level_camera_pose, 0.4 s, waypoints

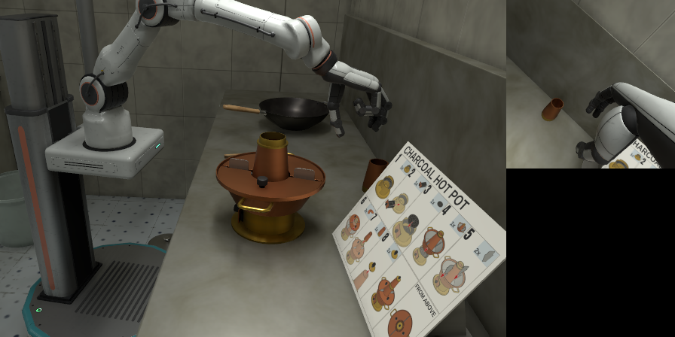R 291 339 1051, 20 98 1, 96 -20 17, 72, tips 21 20 176, 34 112 178, 9 113 178, -14 57 94, -30 55 85. Base. Camera 593, 2 41 91, 100 -4 0
R573585513520598501596480517072t500500500i500500500m500500500r500500500l500500500 B500500500

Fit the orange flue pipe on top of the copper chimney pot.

R596607539520598507592479533072
